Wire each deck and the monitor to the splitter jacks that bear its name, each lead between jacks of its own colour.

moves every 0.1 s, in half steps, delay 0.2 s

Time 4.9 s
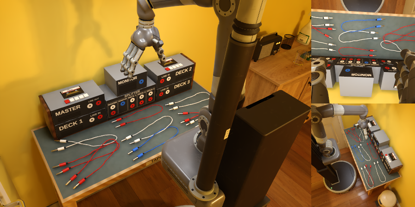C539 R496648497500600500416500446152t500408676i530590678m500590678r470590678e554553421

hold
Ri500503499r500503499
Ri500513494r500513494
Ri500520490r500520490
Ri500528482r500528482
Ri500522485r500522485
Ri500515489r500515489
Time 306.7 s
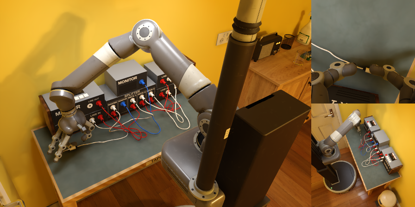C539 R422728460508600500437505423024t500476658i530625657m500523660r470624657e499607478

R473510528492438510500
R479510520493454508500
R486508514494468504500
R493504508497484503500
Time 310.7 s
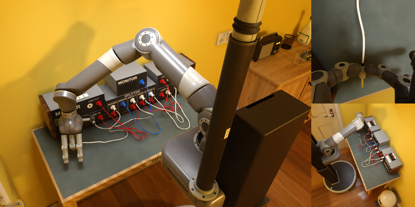C539 R418734465501600495510495401005t500484657i530602673m500512659r470603673e503613484

R538436535507554499500e542442493
R538438535506554496500e540448493
R539442537506554496500e536448487
R539444536509556495500e531450482
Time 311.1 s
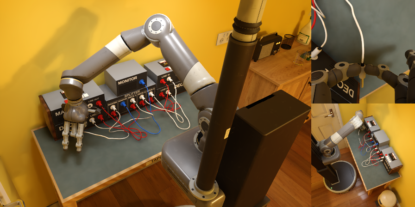C539 R426720472500600500472500404005t500484657i530598675m500512659r470598675e512599483

R541452536507558492500
R540462540507560494500
R533482540505554493500
R523502538503540493500
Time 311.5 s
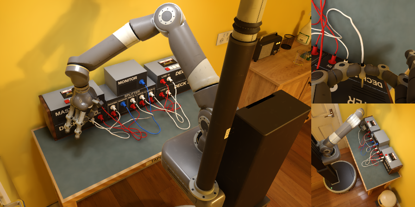C539 R435708480504600505434506425005t500484657i530598676m500512659r470598675e519589479

R509516530502524496500
R500520522
R497516512
R498506504501500498500
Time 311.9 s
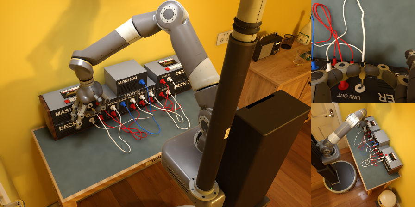C539 R439709487509599505416510446005t500484657i530598676m500512659r470598675e518590480

hold
R500500500502500501500
R500500500
hold
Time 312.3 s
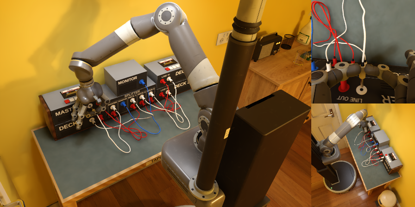C539 R439710488509599505416511446005t500484657i530598676m500512659r470598675e517591480

hold
R499500502
R498502506498500499500
R496504509
R494506508498500499500
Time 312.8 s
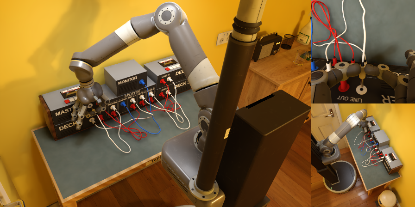C539 R439711489509599506416511446005t500484657i530598676m500512659r470598675e517592480

R494504508
R494500508
R496500509
R496500509
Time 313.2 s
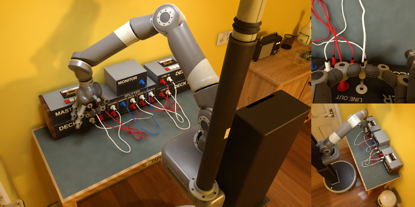C539 R438712491510599505416511446005t500484657i530598676m500512659r470598675e516593481

R494500510
R494498508
R495500507
R495500507500498500500
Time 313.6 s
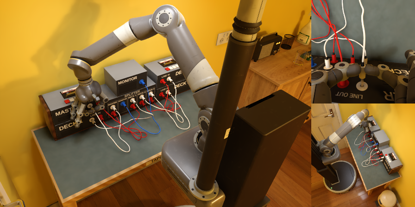C539 R436711493510599505416511446005t500484657i530598676m500512659r470598675e515594481

R494500508500494500500
R494498510500492500500
R494498508500492500500
R500500500500502500500
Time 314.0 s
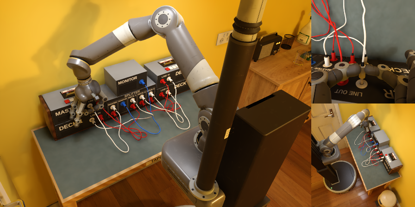C539 R436712494510599505418511444005t500484657i530598676m500512659r470598675e515595481

R502500496500506500500
hold
hold
R501500498498502499500
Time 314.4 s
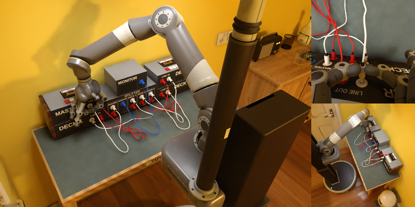C539 R436711494509599505418511444005t500484657i530598676m500512659r470598675e515595481

hold
R500500500t500517489i500500499m500472479
R500500500498504499500t500518488m500471478
R499500502
R498498506498498499500i500497501m500470478
R495498507498496499500
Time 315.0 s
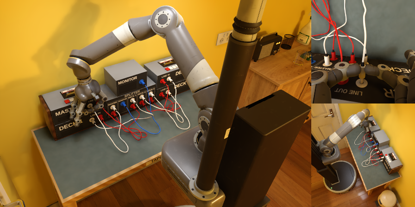C539 R436711494510599504417510445005t500484657i530597675m500512659r470598675e515595481

R495498507498496499500
R495500507
hold
hold
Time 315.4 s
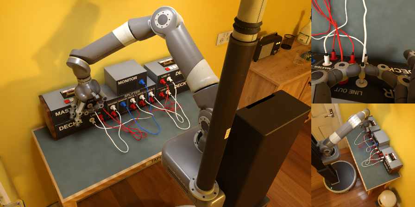C539 R436711494510599504419510442005t500484657i530595676m500512659r470598675e515596482

R496498505503498503500t500514491m500477484
R496496505508496506500t500505497m500491495
R497498503510496506500t500499500m500501500
R499498502511496509500t500498500m500502500
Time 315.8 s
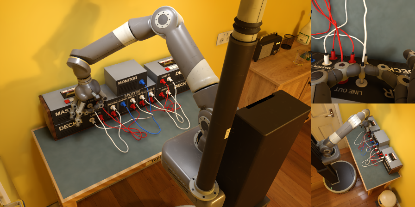C539 R435711494508599505419510442005t500484657i530595676m500512660r470598675e516594481

R502498501514494512500t500497500m500503500
R503498497516494513500t500495500m500504500
R506500490t500496500i500514493m500506500r500513492
R509500482i500520489r500519488
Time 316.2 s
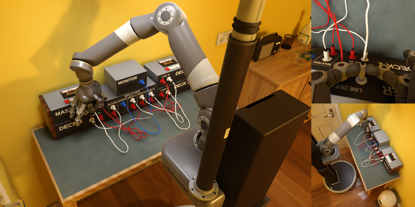C539 R435711495500599516420510440010t500482657i530595676m500515660r470598675e518589478

R511500483502500501500i500522486m500503500r500520487
R511500483i500516489r500514490
R507498488t500500501i500511491r500509492
Ri500507494
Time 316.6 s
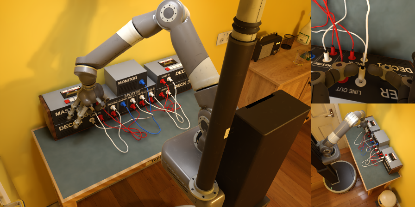C539 R437711492498598519421510440018t500478657i530614665m500520660r470617664e519586476

Rr500504496
Ri500503498
Rt500504500m500496500
R499500502t500505500m500495500
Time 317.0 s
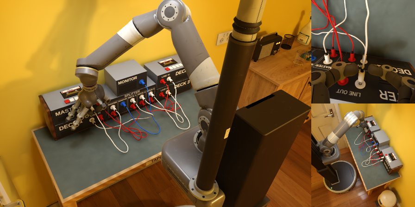C539 R438711491498598519421510440018t500478658i530623658m500520660r470619662e519585476

R498500504
R498500504t500504500m500495500
R498500504t500503500m500495500
Rt500503500m500495500
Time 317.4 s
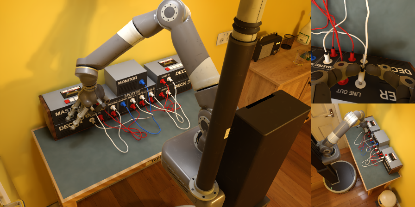C539 R438711491498598519421510440009t500483658i530625657m500515660r470620661e519586476

R497500501t500504500m500495500
R497500503t500504500m500495500
R498500506t500504500
R496500509t500501499m500498499
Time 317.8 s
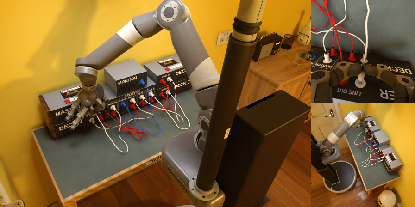C539 R437711492498598519421510440000t500486659i530625657m500510660r470620661e519586476

R492500514t500503497i500498502m500494496r500502498
R487500521t500505496i500494505m500490494r500498502
R485498522t500506496i500492507r500494505
R482496527i500492506r500493505
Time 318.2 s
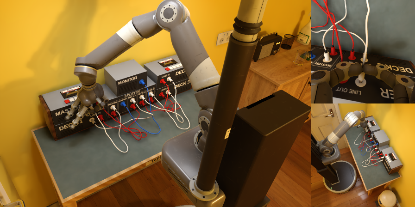C539 R436711493499598518421510440000t500486658i530623659m500509660r470619662e518587477

R482498529i500492506r500493505
R487498521i500492506r500494504
Ri500492505r500493505
R492498514i500492505r500493505
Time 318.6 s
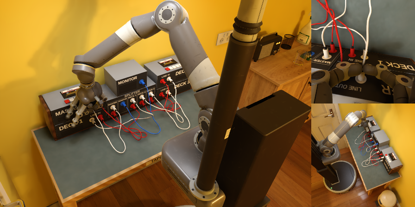C539 R435711495499598518421510440000t500486658i530613666m500509660r470611668e517588477

R494498510i500493504r500495503
R497500507i500492504r500500499e506504507
R500500504e506502507
R501500503i500493503
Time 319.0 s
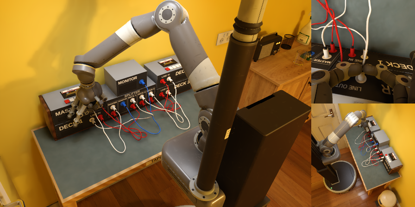C539 R435711495499598519420510440000t500486658i530605671m500509660r470604673e518588477

Ri500494503
hold
hold
R501500503t500504498i500501499m500493496r500503498
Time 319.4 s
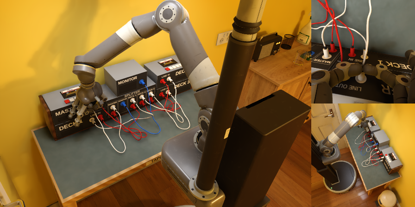C539 R435711495498598519421510440000t500486658i530596676m500509660r470602674e518588478

R502500501t500493500i500513493m500506499r500513491
R503500499t500481502i500524485m500521501r500520485
R504498495t500476503m500526502r500519486
R503488493t500480502i500516489m500521502r500513490
R506476492t500489500i500510492
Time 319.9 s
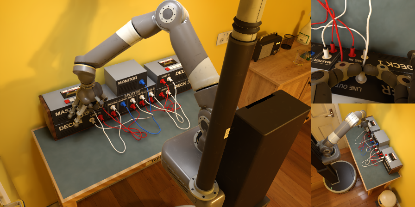C539 R435711495498598519421510440010t500481658i530607670m500514660r470607671e518588478

R521468491498500499500r500505496
R537464494r500505496
R561472503496500500500i500503497r500505496
R583484513r500505496
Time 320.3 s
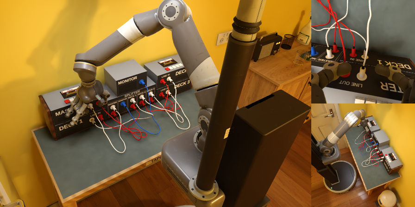C539 R438705493498598519421510440049t500463659i530622659m500535662r470617664e524582475

R603492518494500498500r500505495
R613494520494500498500e584468491
R615492519494502500500r500504496e588470486
R617492520492502499500e584470478
